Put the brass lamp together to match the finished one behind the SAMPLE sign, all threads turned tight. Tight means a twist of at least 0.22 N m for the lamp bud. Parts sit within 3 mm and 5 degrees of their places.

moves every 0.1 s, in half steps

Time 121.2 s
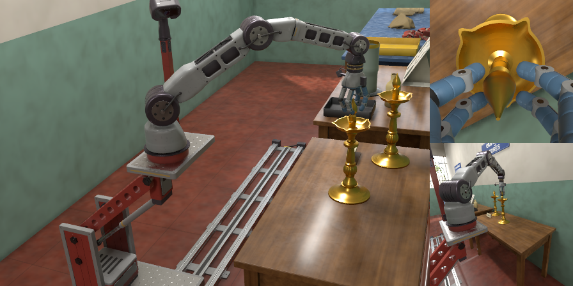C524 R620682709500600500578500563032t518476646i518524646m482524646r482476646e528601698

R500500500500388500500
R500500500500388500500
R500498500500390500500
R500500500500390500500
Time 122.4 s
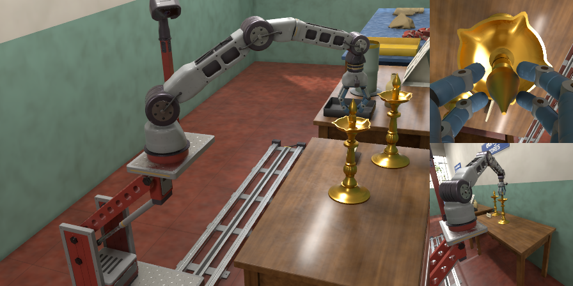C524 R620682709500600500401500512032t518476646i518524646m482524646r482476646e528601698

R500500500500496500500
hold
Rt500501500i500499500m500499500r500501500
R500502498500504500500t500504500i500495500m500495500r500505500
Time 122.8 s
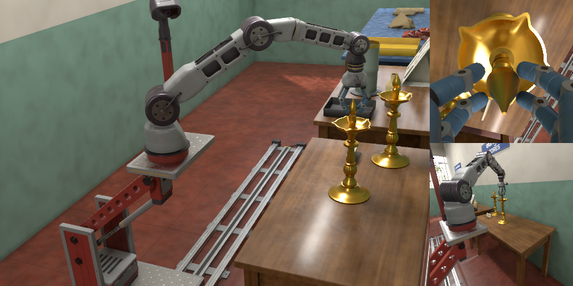C524 R620682709500600500400500510032t518476646i518524646m482524646r482477646e528601698

R498504498500506500500t500508500i500492500m500492500
Rt500504500i500495500m500496500r500505500
Rt500504500i500501500m500495500r500505500
Rt500499500i500501500m500496500r500505500
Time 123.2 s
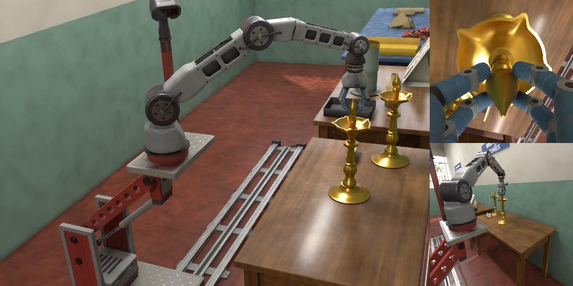C524 R620683709500600500401500512022t518482646i518520647m482518646r482482646e528601698

R500500500498508500500t500504499i500492498m500494498r500505498
R500500500498548500500t500510496i500482494m500486494r500513494
R500500500500588500500t500512496i500481493m500485493r500514494
R500500500500606498500t500513495i500481492m500484493r500515493
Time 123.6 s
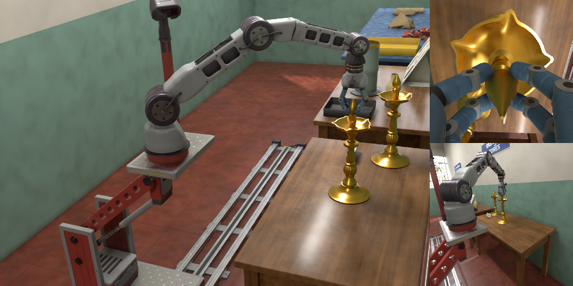C524 R620683709500600500411500545016t518484646i518516646m482513645r482488645e528601698

R500498500500610498500t500515494i500478490m500482492r500518492
R500498500500612500500t500517492i500475488m500479490r500521490
R500498500500612500500t500520490i500472485m500477488r500524487
R500498500500610500500t499522489i500469483m500475486r500526485
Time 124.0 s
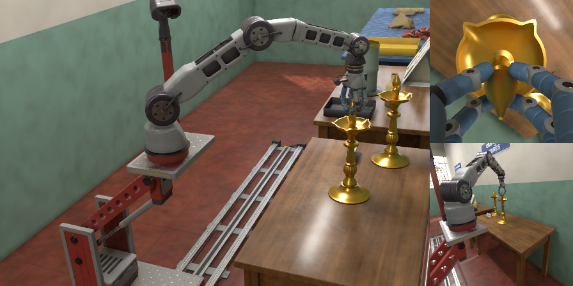C524 R620683709500600500463500593014t519485645i518515645m482511644r482489644e528601698

R500496502500610500500t499522489i500468483m500475486r500527485
R498496502500612500500i500469483r500526485
R498496502500612500500m500476486
R498496502500610500500
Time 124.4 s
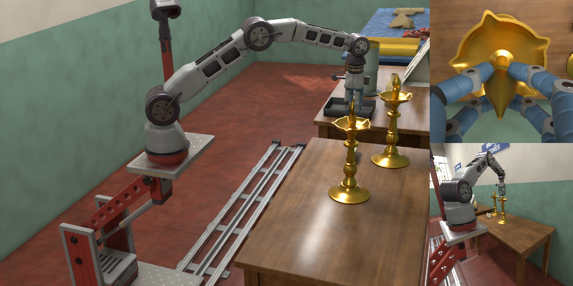C524 R620683708499600500553500585013t519485645i518514645m482510644r482489644e528602698

R498496504500610500500i500470484m500477487r500525486
R500496504500612500500
R500496504498612498500
R499496506498610498500
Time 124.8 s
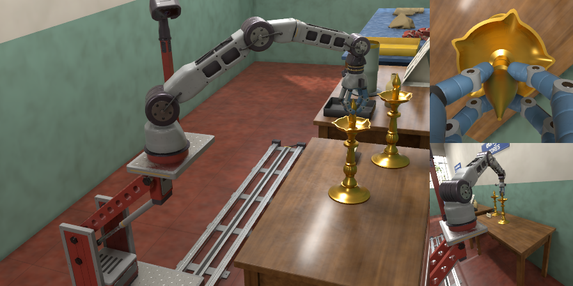C524 R620683708499600500598501518013t519485645i518514645m482510644r482489644e528602697

R499496506500610500500
R501496506500610500500
R501496506500612498500
R501496506498612498500
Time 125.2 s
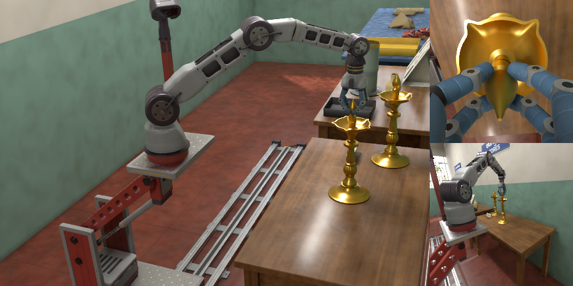C524 R620683708500600501580501440013t519485645i518514645m482510644r482489644e528601697

R503496506498610500500
R503496506500610500500
R506496505500612498500
R506496505498612498500
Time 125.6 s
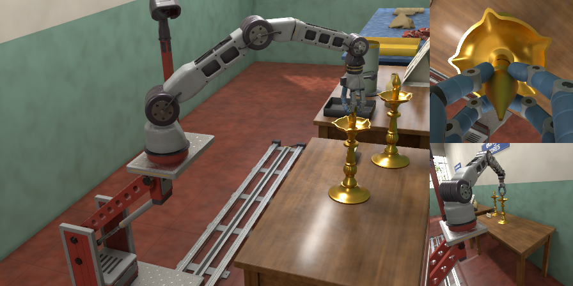C524 R619684708500600500510500400013t519485645i518515645m482510644r482490644e528601698

R506496505498610500500
R506496503500610500500
R506496503500610498500i501469483m501477487r501524487
R506496503500612498500
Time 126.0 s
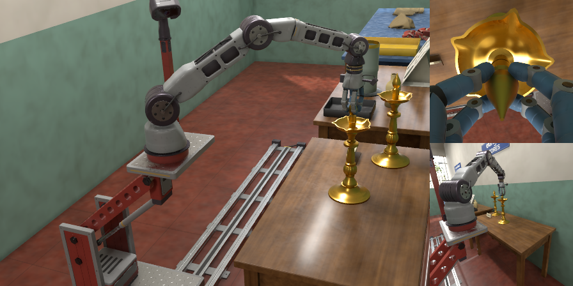C524 R619684709500600500433500426013t519486645i518515645m482510644r482490644e528601698

R504496500500604500500t499520490i501469484m501477488r501523488
R504496500500564500500
R504496500500524500500
Ri501470484m501478488r501522488
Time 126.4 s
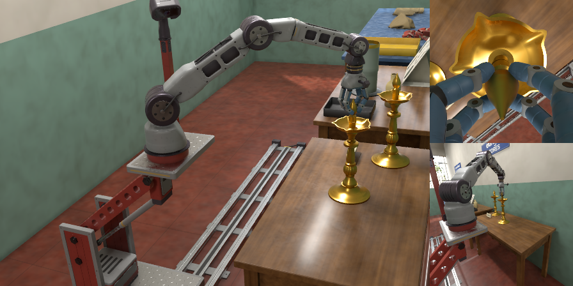C524 R620684709500600500406500466013t519486645i518515646m482510644r482490644e528601698

hold
R500500500500500500500t499519490i501470484m501478488r501521488
Ri501470484m501478489r501521489
Ri501470484m501478489r501521489
Ri501470484m501479489r501521489
Rt499517492i501474487m501481491r501518491
R502498500500496500500t499507497i501488496m501492497r500508497
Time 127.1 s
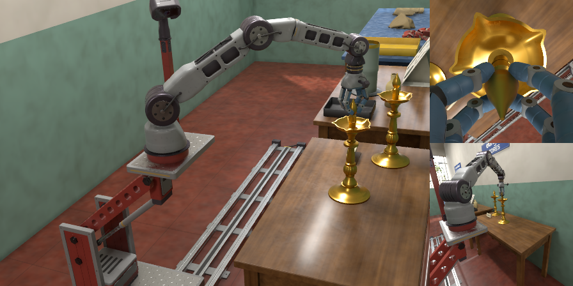C524 R620684709500600500406500467014t519486645i518516646m482511644r482490644e528601698

R502496498500492498500t500499500i500499500m500500501r500500501
Ri500499500m500500499r500499500
R502498498i500500499m500500499
Rt500500499m500500499r500500499
R502498498500496500500t500498499i500501499m500501499r500498499
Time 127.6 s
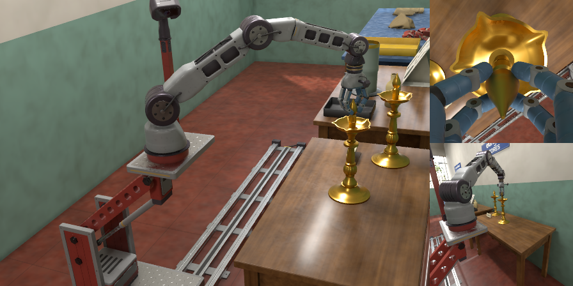C524 R620683709501600500407500464019t519484645i518519646m482513645r482489645e528601698

R502498498502464500500t500493500i500504500m500507500r500492500
R502498498502422500500t499491501i500506500m500511501r500487501
R500498498500398500500t499494502m500512502r500489502
R500500498500394500500t499499501m500510501r500494501
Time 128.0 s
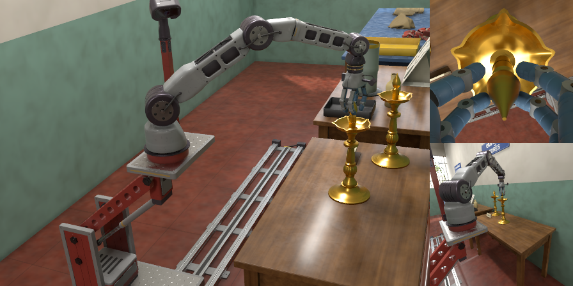C524 R620683709501600500434501425033t519475646i518524646m482523646r482478645e528601698

R500500500500394500500i500500501m500503501r500498501
R500500500500394500500t500501500m500499500
R500500500500394500500m500497500
R500500500500394502500
